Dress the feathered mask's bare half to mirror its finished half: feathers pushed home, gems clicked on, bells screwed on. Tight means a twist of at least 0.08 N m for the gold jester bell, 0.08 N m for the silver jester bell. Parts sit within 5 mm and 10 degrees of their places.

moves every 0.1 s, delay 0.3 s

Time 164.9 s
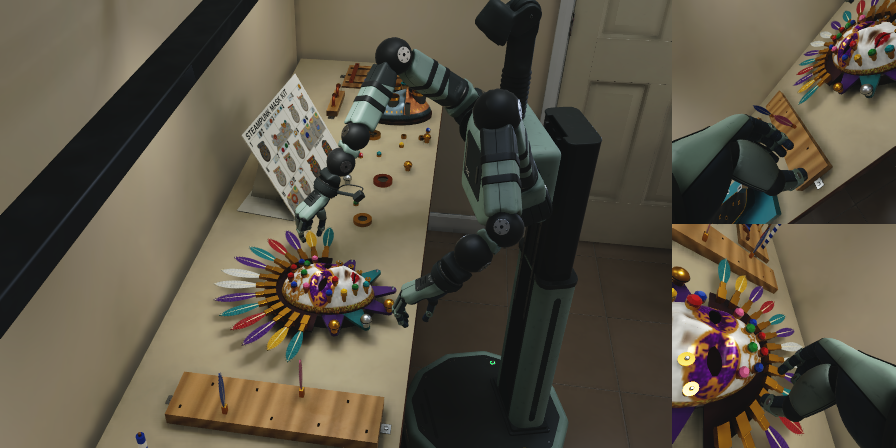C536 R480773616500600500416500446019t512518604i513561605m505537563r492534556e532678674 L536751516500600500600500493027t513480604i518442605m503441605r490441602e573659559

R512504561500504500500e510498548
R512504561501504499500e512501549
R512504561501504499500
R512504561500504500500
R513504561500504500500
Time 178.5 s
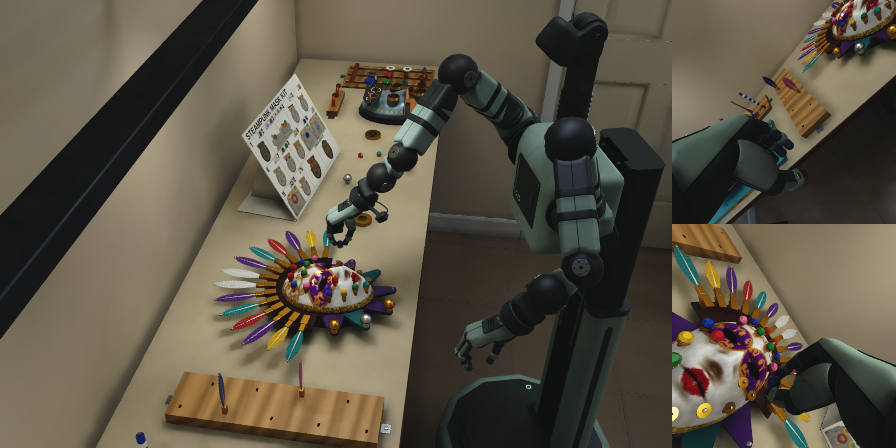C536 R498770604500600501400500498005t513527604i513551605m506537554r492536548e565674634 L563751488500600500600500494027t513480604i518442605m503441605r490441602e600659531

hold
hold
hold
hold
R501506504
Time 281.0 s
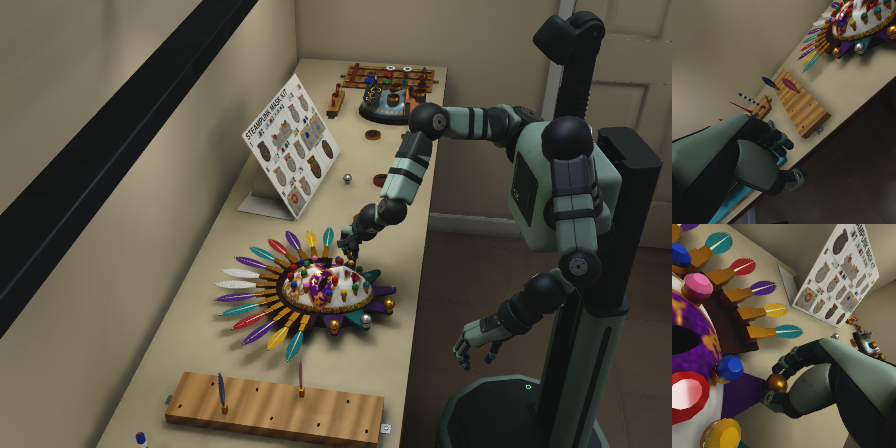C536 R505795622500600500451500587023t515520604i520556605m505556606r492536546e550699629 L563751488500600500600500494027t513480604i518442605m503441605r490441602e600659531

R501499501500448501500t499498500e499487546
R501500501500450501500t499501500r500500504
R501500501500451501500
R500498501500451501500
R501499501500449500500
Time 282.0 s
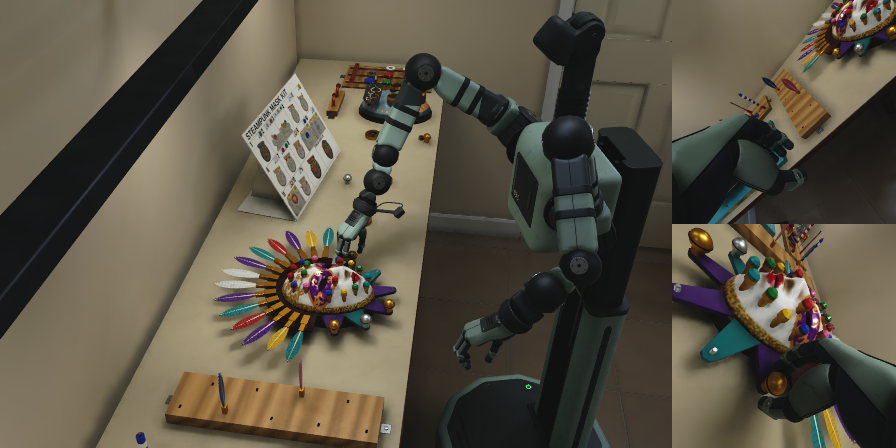C536 R506795622500600500434500425036t513515604i520564605m505564606r492534555e550688668 L563751489500600500600500494027t513480604i518442605m503441605r490441602e600659531

R502499500
R502499501500500500500
Rm500499500
R500500500500501500500t500504500i500496500m500495500
R499500499500502500500t500505500i500495500m500494500
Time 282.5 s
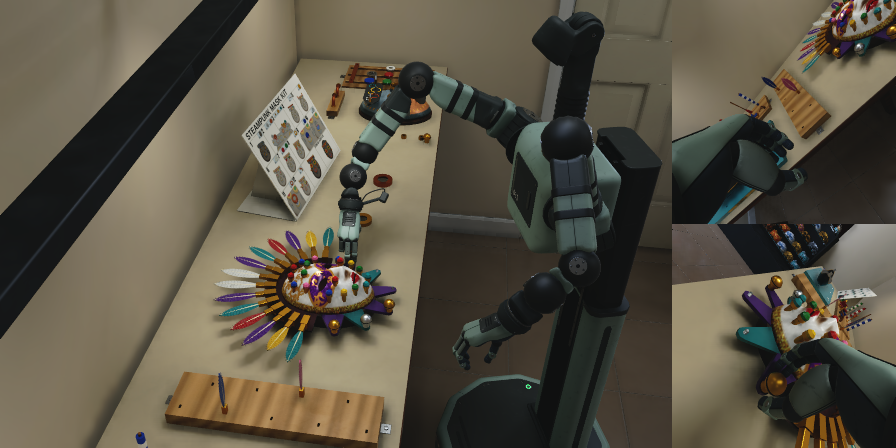C536 R506795622500600499486499401036t512515604i520564605m505564606r492534555e547694669 L563751489500600500600500494027t513480604i518442605m503441605r490441602e600659531

R500500500500502500500t500505500i500495500m500494500
Rt500505500i500495500m500494500
Rt500504500i500495500m500494500
Rt500504500i500495500m500494500
Rt500499500i500495500m500499499
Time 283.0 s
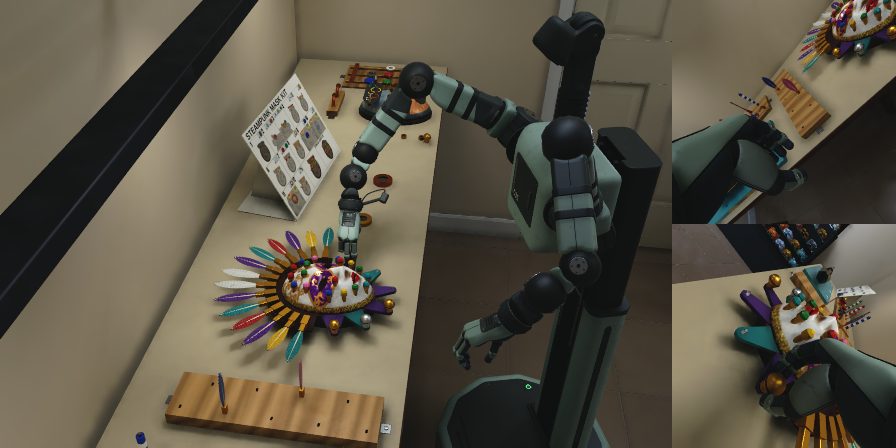C536 R506795621500600500484500401028t513519605i520559605m505558606r492534555e547694669 L563751489500600500600500494027t513480604i518442605m503441605r490441602e600659531

Rt500502500i499499500m500497499
Rt501512497i499496499m500493497r500500499
Rt502521493i498492497m500489495r500500497
R501499501500515500500t502522493i499490497m500489495
R501499500500537500500t502521493i499489497m499487495e506488504
R501498500500547500500r500500498
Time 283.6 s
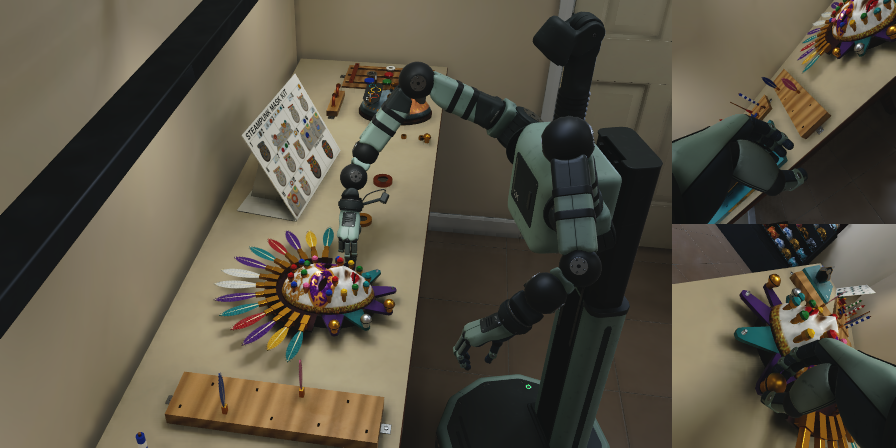C536 R506795621500600500484500401020t513522605i520555606m505555606r492534555e547694669 L563751489500600500600500494027t513480604i518442605m503441605r490441602e600659531

R501498501499543500500t502522492r500500498
R501498501499534500500t502524491i497489496m500487494r500500498
R501498500500526500500r500500498
R500498500500521500500r500500498
R501498501500520500500r500500498
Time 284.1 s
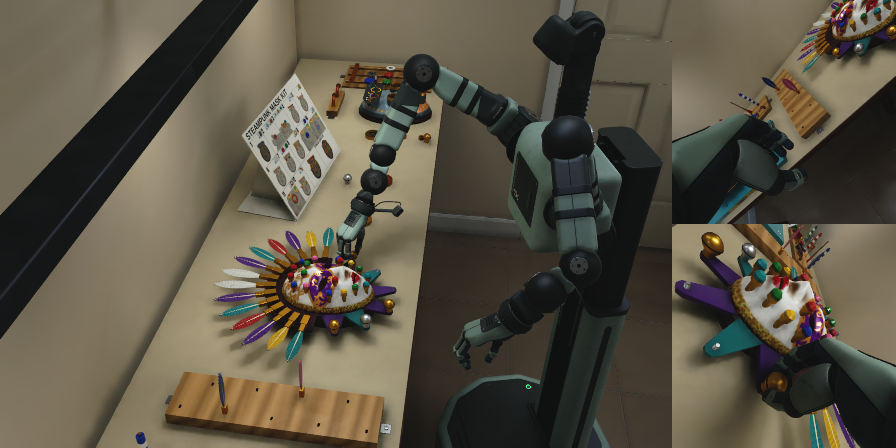C536 R506795622500600500428500430018t513523604i521553605m505554606r492534551e549689669 L563751489500600500600500494027t513480604i518442605m503441605r490441602e600659531

R501498501500520500500
R501498501500521500500t502517495i499492497m499490496r500501498
R501498501500521500500
R501498501500520500500
R501498501499520500500r500501499
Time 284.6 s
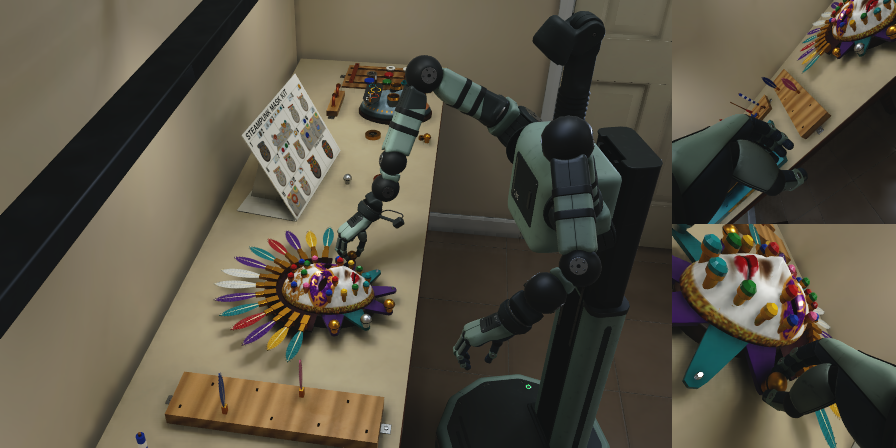C536 R506795622500600500407500464018t512523604i520554605m506554606r492534548e550686661 L563751489500600500600500494027t513480604i518442605m503441605r490441602e600659531

R501498501499521500500
R501498501500521500500t503520493i499491497m500489495
R501498501500521500500t504522492i498490497m500488495
R501498501500517500500t505524491i498489496m500487494
R501498501500512500500
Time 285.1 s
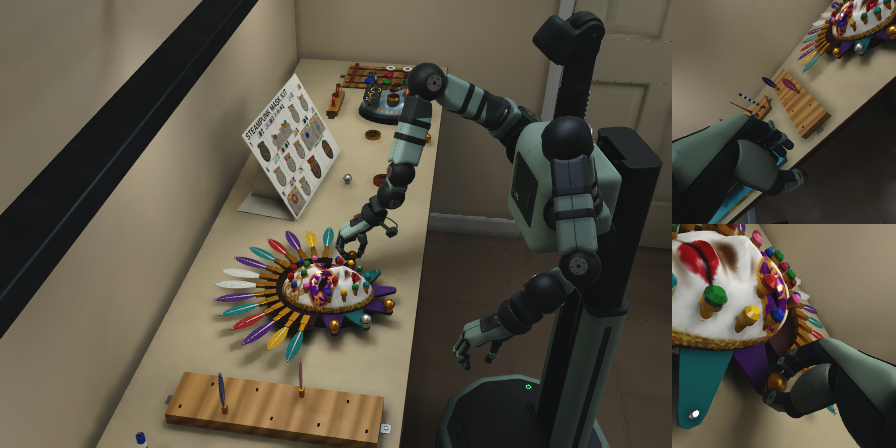C536 R505795622500600500400500501018t511523604i520553605m505554606r492536546e550686650 L563751489500600500600500494027t513480604i518442605m503441605r490441602e600659531

R501498501500508500500m499486494
R501498502500507500500t507524492i498490497
R501498502500507500500
R501498502500507500500
R501498501500507500500t508524491
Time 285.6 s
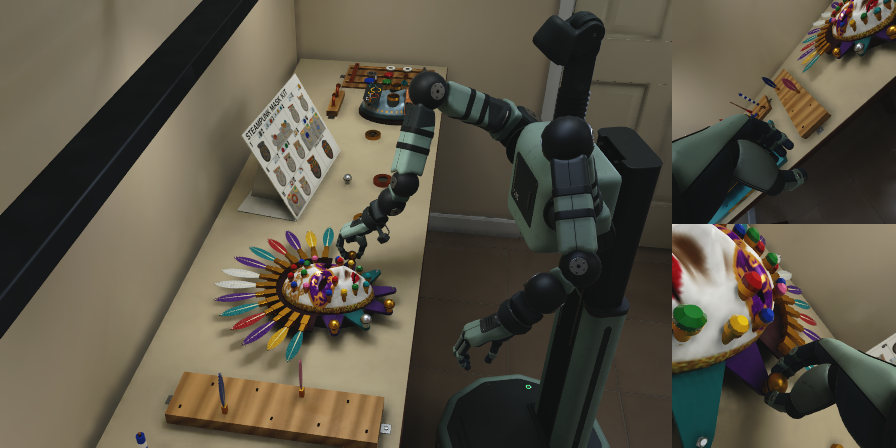C536 R505795622500600500403500525017t509523604i520553605m505554606r492536546e551688643 L563751489500600500600500494027t513480604i518442605m503441605r490441602e600659531

R501498501500507500500
R501498502499507500500
R501499501500497500500
Rt509524491
R501499501500498500500
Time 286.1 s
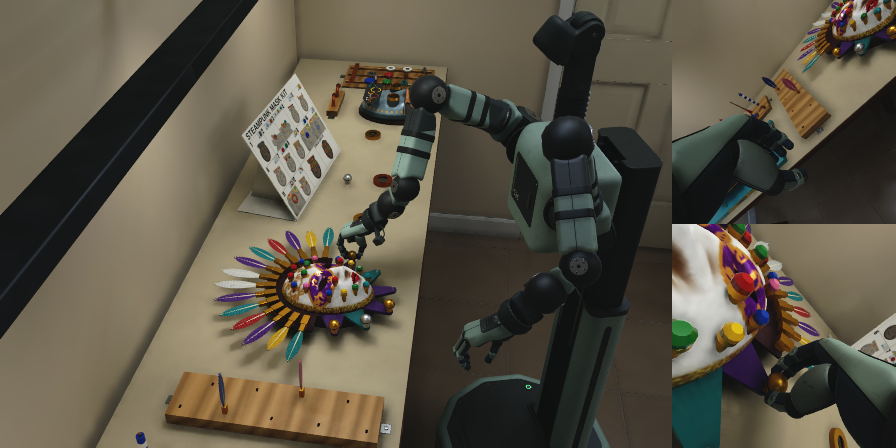C536 R505795622500600500407500536017t509523604i520553605m505554606r492536546e551689640 L563751489500600500600500494027t513480604i518442605m503441605r490441602e600659531

hold
hold
R501499501500499500500t504513497i499494499m500493498
R501499501500498500500t501500500i500500501m500499500
Rt500499500i500501500m500501500
hold
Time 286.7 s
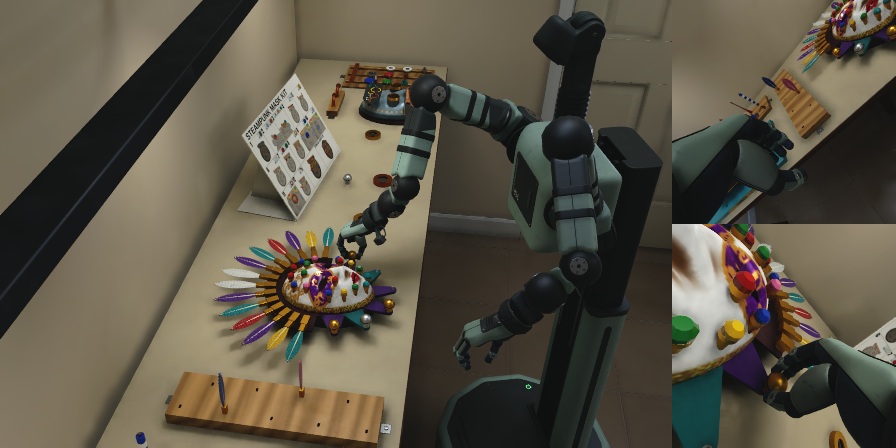C536 R505795622500600500406500533017t511523604i520553605m505554606r492536546e551689640 L563751489500600500600500494027t513480604i518442605m503441605r490441602e600659531

Rt500500499i500501499m500501499
Ri500501500
Rt501496500i500505500m500505500
Rt502492500i500508500m500510499r500499504
Ri500508500
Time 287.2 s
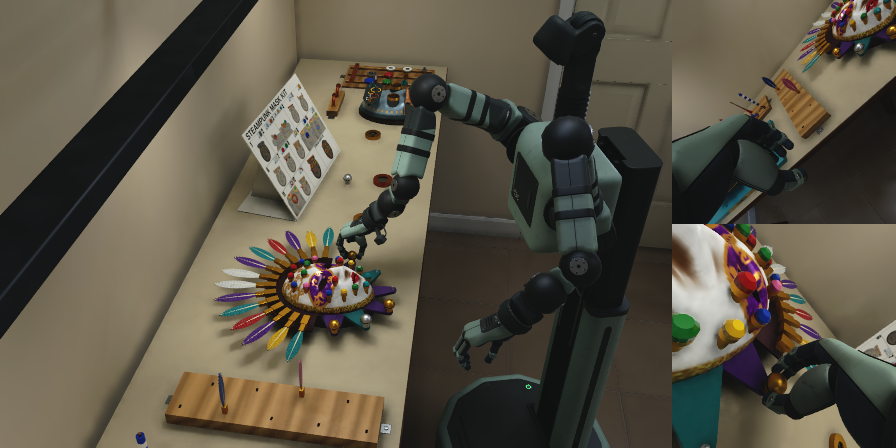C536 R505795622500600500405500531022t510521604i520555605m505556606r492536546e551689641 L563751489500600500600500494027t513480604i518442605m503441605r490441602e600659531

Rt501496500m500505500r500499504
Rr500499505
Ri499501500r500499505
Rt500501500m500499500
R500500501
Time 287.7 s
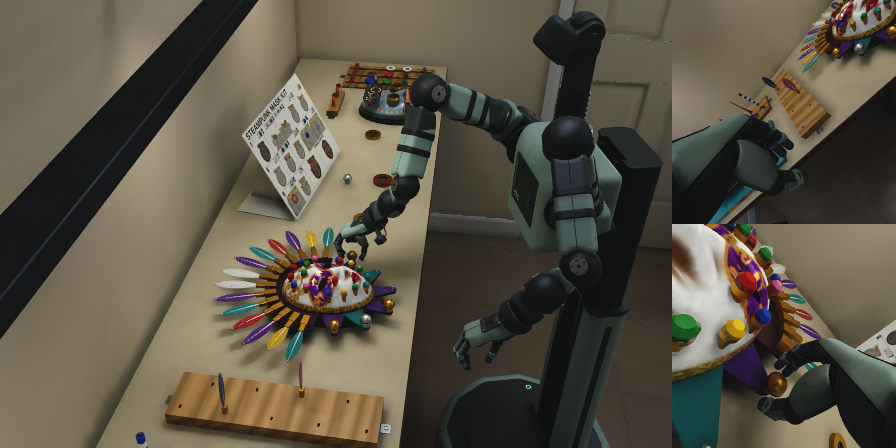C536 R505795622500600500405500531038t512513604i521563605m505565605r492535550e551689641 L563751488500600500600500494027t513480604i518442605m503441605r490441602e600659531

hold
hold
hold
R501490504t500497500i500504500m500503500
R501483510500499500500
R501485524500498500500
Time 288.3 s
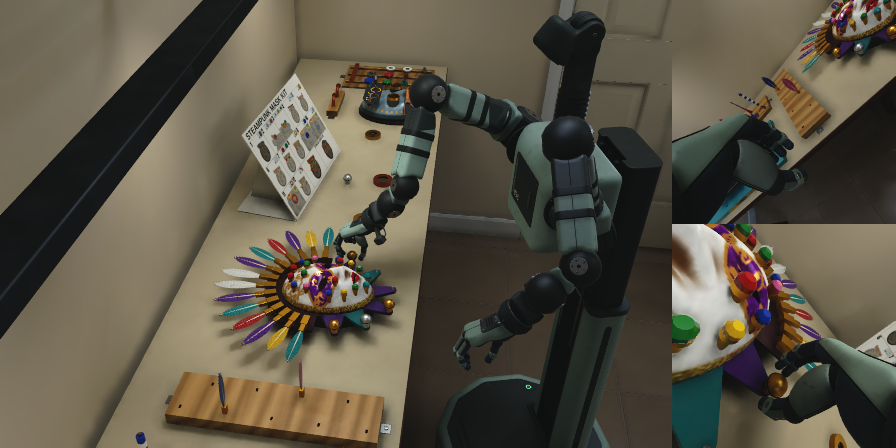C536 R505795622500600500405500531037t512514604i520564605m505564605r492534555e551689641 L563751489500600500600500494027t513480604i518442605m503441605r490441602e600659531

R502492540500496500500
R501497552499495500500
R501500558499494500500
R501501561500494500500
R501501561500494501500
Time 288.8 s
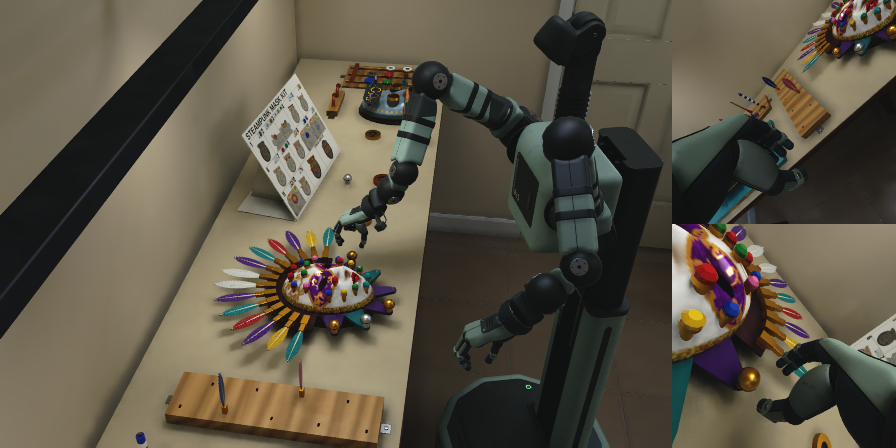C536 R505790631500600501404500528043t512512604i520568605m505567605r492534555e552683650 L563751488500600500600500494027t513480604i518442605m503441605r490441602e600659531

R501501561500493500500
R501500561500493500500
R501500560501494500500e523507554
R502501560501494500500e524510549
R502501561500493500500e524510541
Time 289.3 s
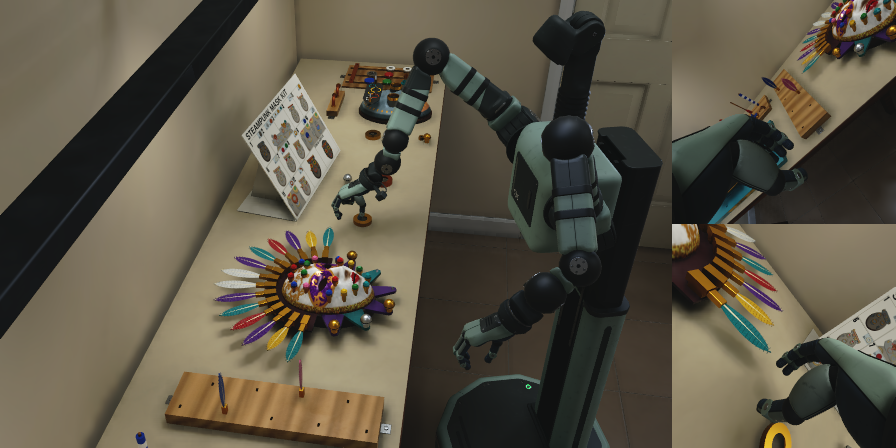C536 R504791662500600500401500517043t512512604i520568605m505567605r492534555e557681679 L563751489500600500600500494027t513480604i518442605m503441605r490441602e600659531

R501500561500493500500e523511534
R501500560501493500500
R502501559501493500500
R502500558500494501500
R501501557500494501500
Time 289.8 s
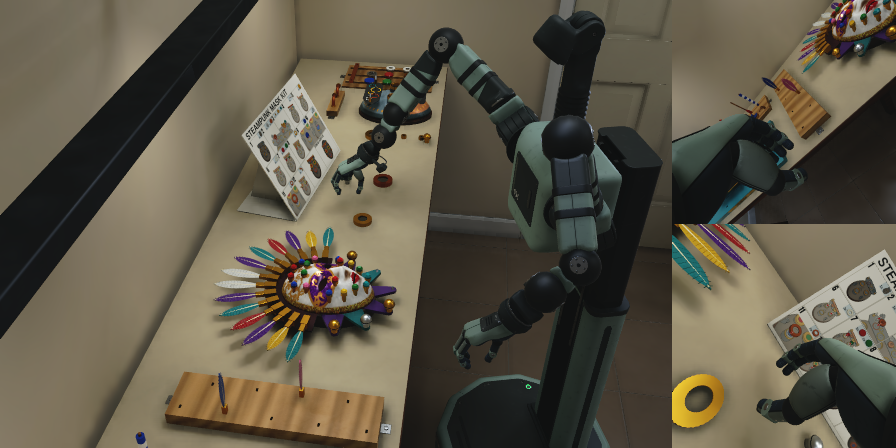C536 R504791694500600499400500505043t512512604i520568605m505567605r492534555e569686704 L563751489500600500600500494027t513480604i518442605m503441605r490441602e600659531

R501502550501495500500
R502504540501496500500
R501509524500497500500
R501512511
R501508503
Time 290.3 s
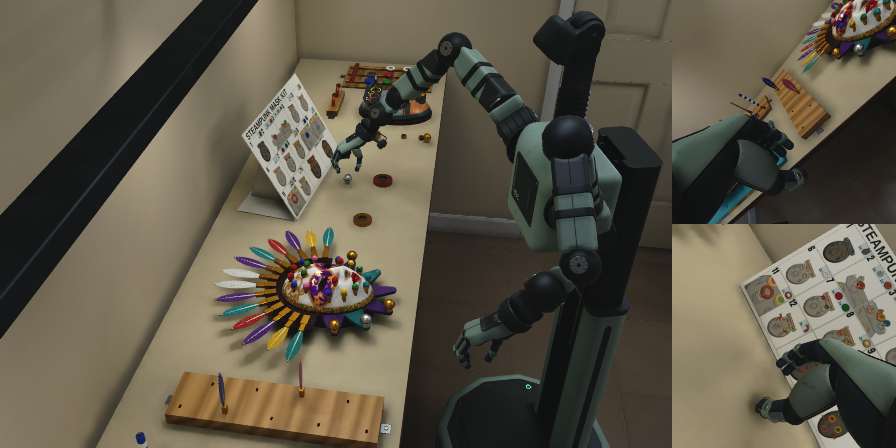C536 R503792725500600500400500494043t512512604i520568605m505567605r492534555e576694715 L563751489500600499600500494027t513480604i518442605m503441605r490441602e600659531

hold
hold
hold
R501499499
R501501499t500502501i500498500m500498500
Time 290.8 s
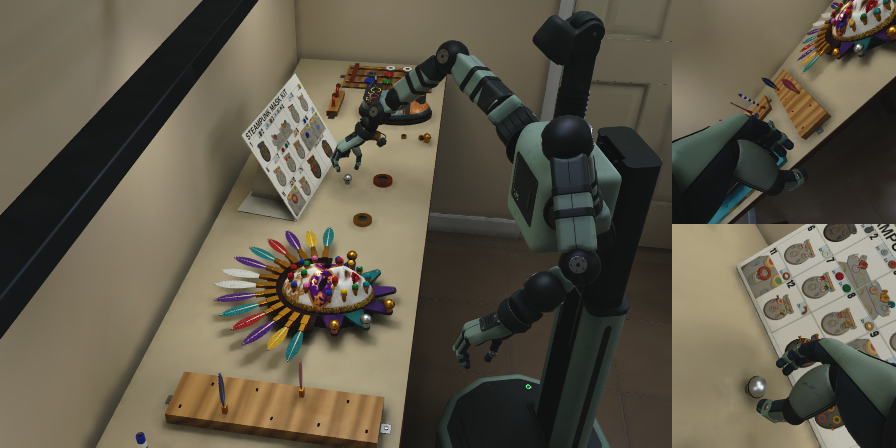C536 R503797732500600499400500491043t512512604i520568605m505567605r492534555e575700717 L563751489500600499600500494027t513480604i518442605m503441605r490441602e600659531

R501509498t500506501i500495500m500495500
R501517498501500500500m500495500
R501520498t500505500i500495500m500495500
R501517499t500505500i500495500m500495500
R501509499t500506500i500495500m500495500
Ri500495500m500495500
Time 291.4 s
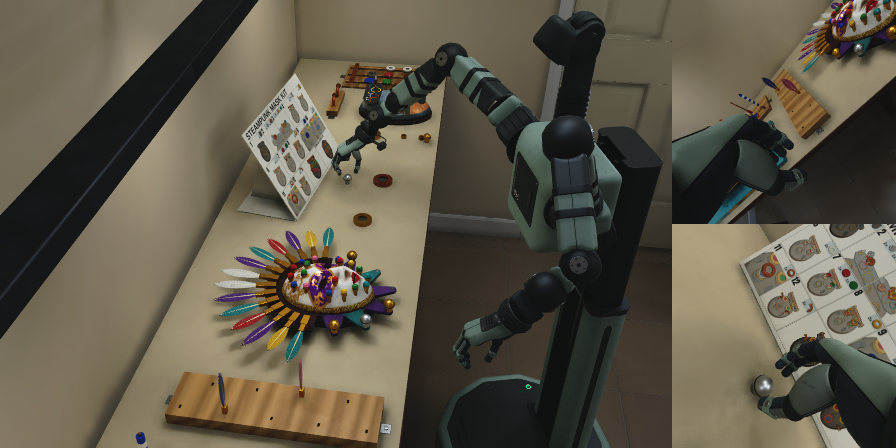C536 R503801731500600500400500491035t512516605i520564605m505563605r492534555e574702717 L563751489500600499600500494027t513480604i518442605m503441605r490441602e600659531

Rt500506500i500494500m500495500
Rt500506500i500494500m500495500
Rt500501500i500494500m500494500
Rt501505498i500498499m500498499
Rt501510497i500497499m500497498r500500498
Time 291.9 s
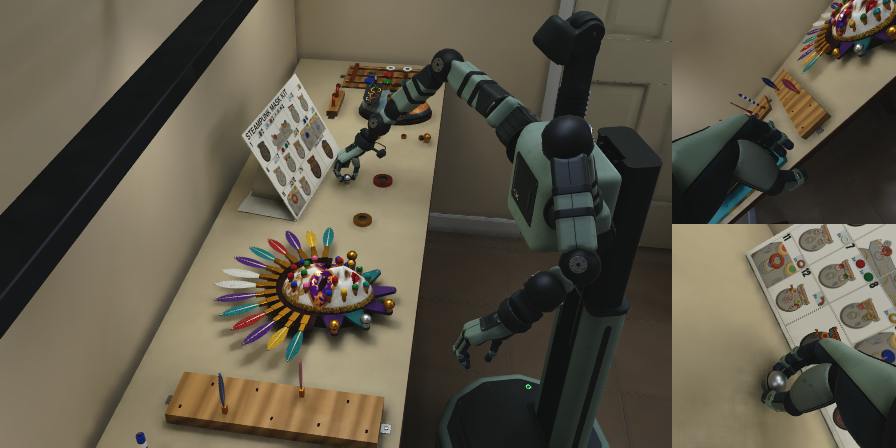C536 R503805731500600500400500491022t512522605i520557606m505557606r492534555e572706718 L563751489500600499600500494027t513480604i518442605m503441605r490441602e600659531

Rt501512496
R501498500i499496499m500496499r500500497
R501495499t501509498i499495499m500496499
R502488497i499494498m500495498r500500498
R502482491500499500500r500500498
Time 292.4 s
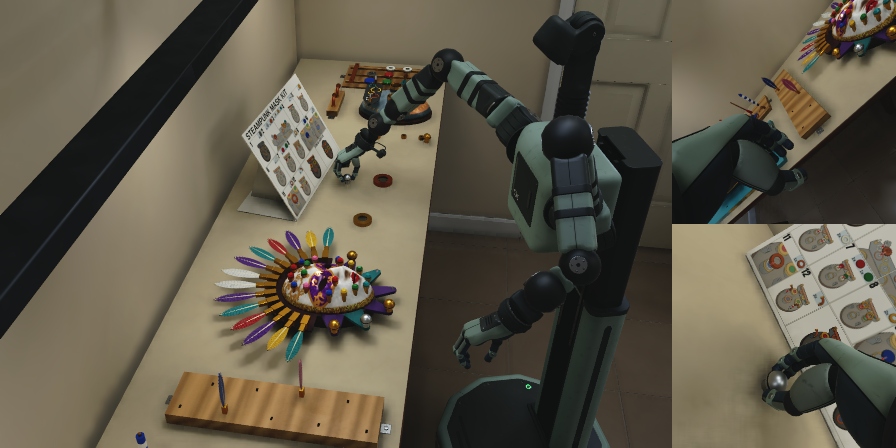C536 R503805731500600500400500491018t513524605i520555606m505555605r492534554e572706718 L563751489500600499600500494027t513480604i518442605m503441605r490441602e600659531

R504483478500496500500e505483497
R506487463500493500500i499496499m500496499r500500498
R507490450500491500500
R508492443500489500500
R508494441500489500500r500501498
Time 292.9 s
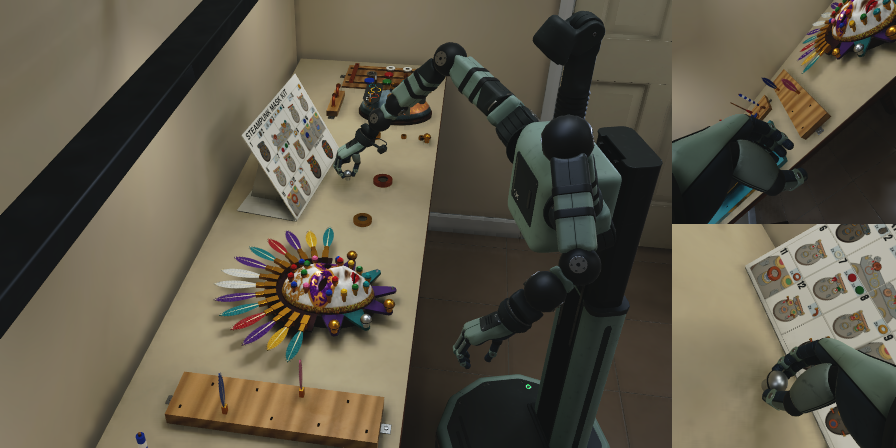C536 R503800727500600500401500489018t513524605i520555605m505554605r492534551e574700717 L563751489500600499600500494027t513480604i518442605m503441605r490441602e600659531

R508494441500489500500
R509493441500489500500
R509493441499489500500e490490485
R509494441499489500500e489492484
R509494441500489500500e486492480
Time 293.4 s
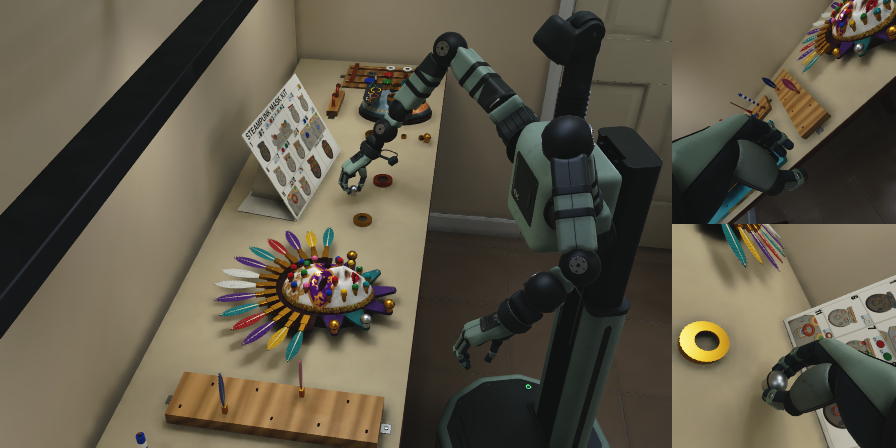C536 R508796698500600501405500470018t513524605i520555605m505554605r492535548e572691710 L563751489500600499600500494027t513480604i518442605m503441605r490441602e600659531

R508494441500489500500
R508494441500489500500
R509494441499489499500
R509494441499489500500
R508493441500489500500
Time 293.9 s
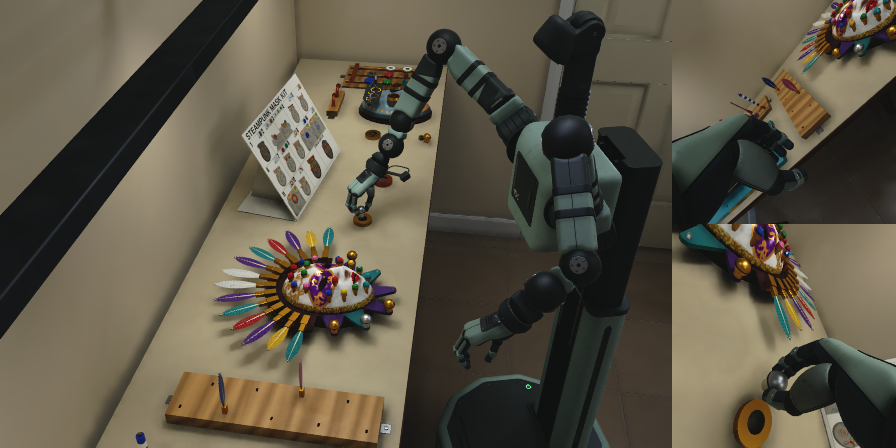C536 R513793666500600501413500451018t513524605i520555605m505554605r492535548e565685699 L563751489500600499600500494027t513480604i518442605m503441605r490441602e600659531

R509494442500489500500
R509494442499489500500
R509494444499489500500
R507496451500490500500
R506499460500492500500
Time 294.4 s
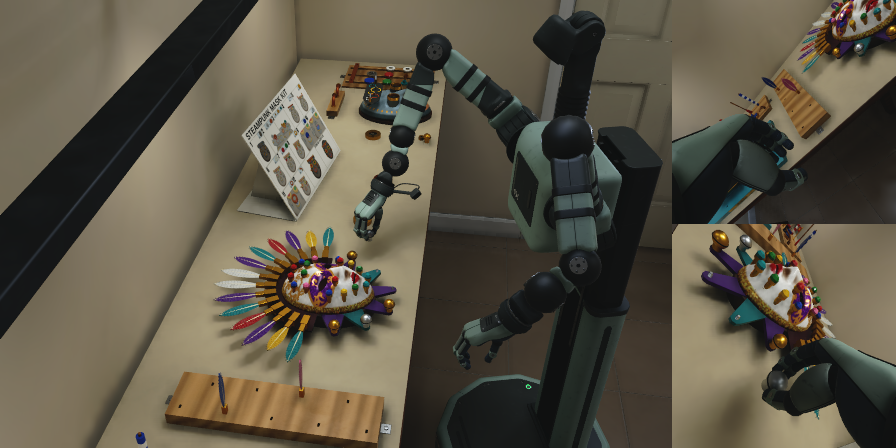C536 R518790635500600501424501435018t513524605i520555605m505554605r492535548e557681681 L563751489500600499600500494027t513480604i518442605m503441605r490441602e600659531

R504506476
R502511490499498501500
R501509498
hold
R501500501500500500500
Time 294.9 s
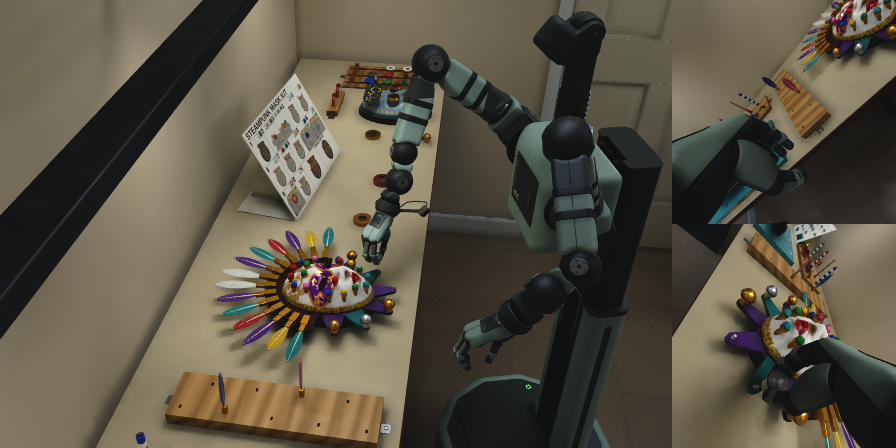C536 R522790611500600501435501424018t513524605i520555605m505554605r492535548e553681664 L563751488500600500600500494027t513480604i518442605m503441605r490441602e600659531

Rt500509498r499501500
R501499501
R501501503
R501503504
R501504503499500501500
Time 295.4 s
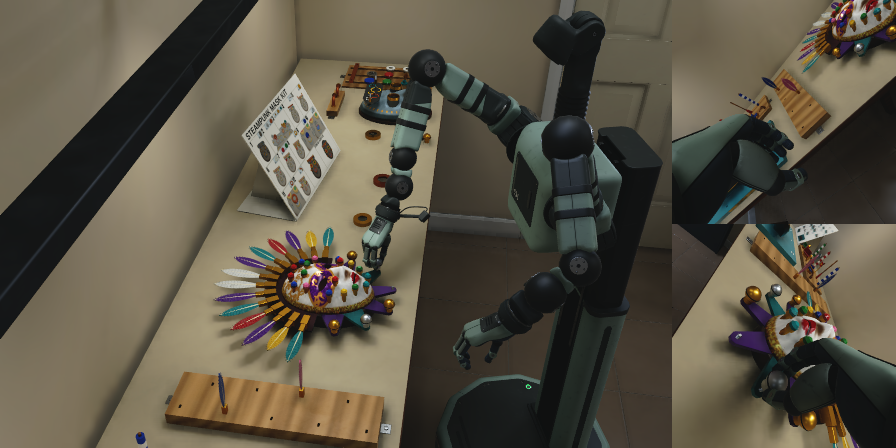C536 R522792611500600500436500423018t513524605i520555605m505554605r492535548e552683663 L563751489500600500600500494027t513480604i518442605m503441605r490441602e600659531

R501504502
R501504502
R501504501
R501503501
hold
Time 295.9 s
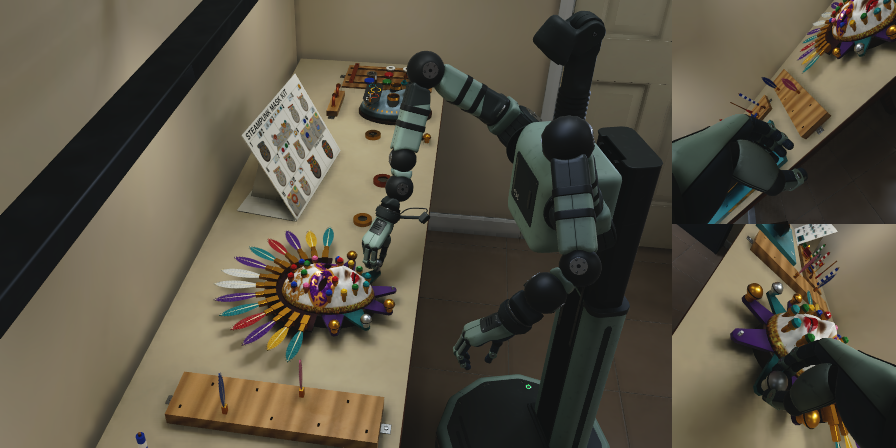C536 R522794611499600499436499423018t512524605i520555605m505555605r491536548e551685664 L563751489500600500600500494027t513480604i518442605m503441605r490441602e600659531

R501499501
hold
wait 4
R501500500500519499500t500510497i500495498m500495498e499501493
R501502500501539498500t501512497i500494499e496505486
R501501499501546499500r500500499e492512480
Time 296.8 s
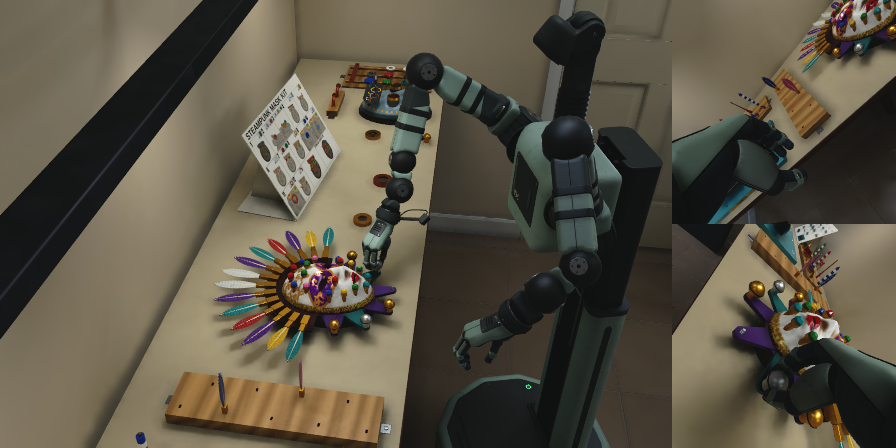C536 R522795611499600499436499423018t512524605i520555605m505554605r491536548e550686664 L563751489500600500600500494027t513480604i518442605m503441605r490441602e600659531

R501500499500544500500i499494499m500495498e493512467
R501500500499543501500
R501500500500547500500
R501500500500552500500
R501500500500555500500
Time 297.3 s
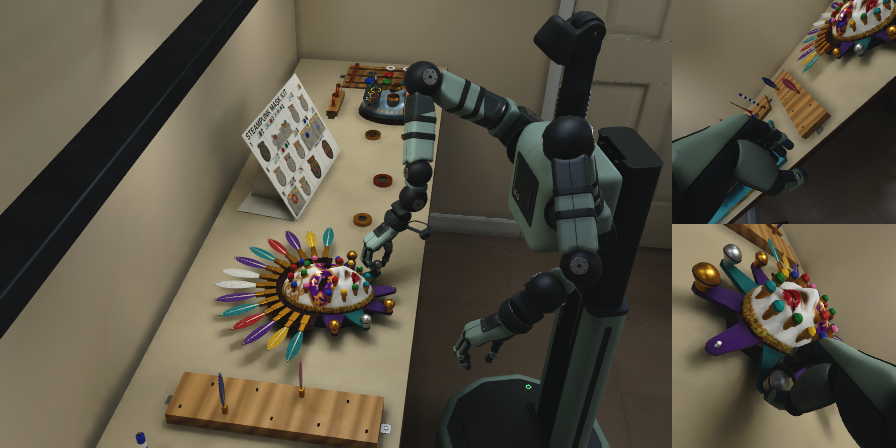C536 R522795611501600500404501472016t511525604i520554605m505554605r491536547e548689655 L563751489500600500600500494027t513480604i518442605m503441605r490441602e600659531

R501500501500556500500t503512497
R501500501500557500500e506520465
R502500501500556500500e509518466
R502499501500539500500
R502499501500516500500
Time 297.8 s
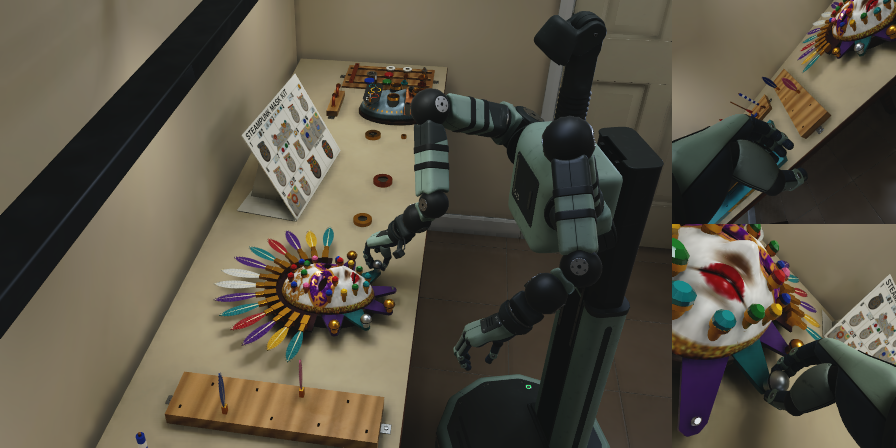C536 R522795611500600500421500561016t511525604i520554605m505554605r491536547e551695631 L563751488500600500600500494027t513480604i518442605m503441605r490441602e600659531

hold
hold
R501499501500498500500t502510497i499495498
Rt501504499i499498499m500498499
Rt499500500i500501500m500501500
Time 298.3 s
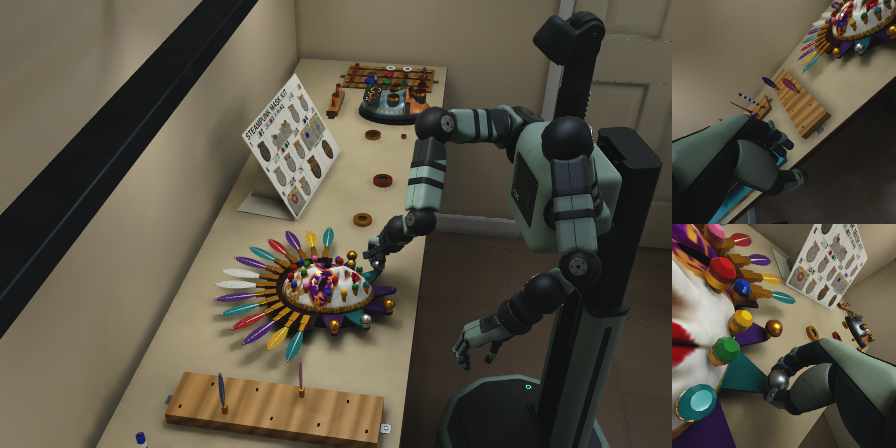C536 R522795611500600500466500594016t512525605i520554605m505554605r491536547e553700622 L563751489500600500600500494027t513480604i518442605m503441605r490441602e600659531

R501499501500495500500t499499500
R500499501500477500500m500501500
R501499501500458500500t500499500i500501500m500501500
R501499502500448500500t500498500i500502500m500502500e498479524
R501499502500445500500t500493500i500506500m500506500r500499502
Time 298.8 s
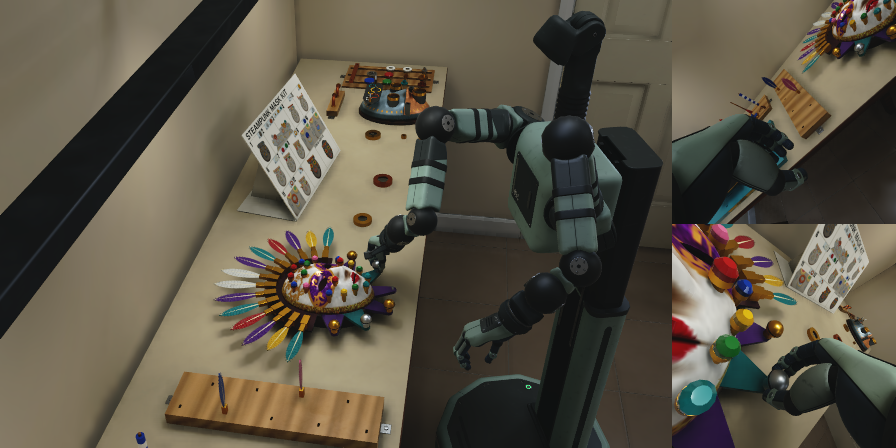C536 R522795611500600500462500592019t512524605i520556606m505555605r491536547e554700622 L563751488500600500600500494027t513480604i518442605m503441605r490441602e600659531

R500498501500446500500t500491500i500508500m500509500r500499504
R500498500500447500500m500507500r501498505e493485544
R501498500499451500500m500503500r501499505e493489549
R501499501499456501500t500499500r500499505e499488541
R500498501500458501500
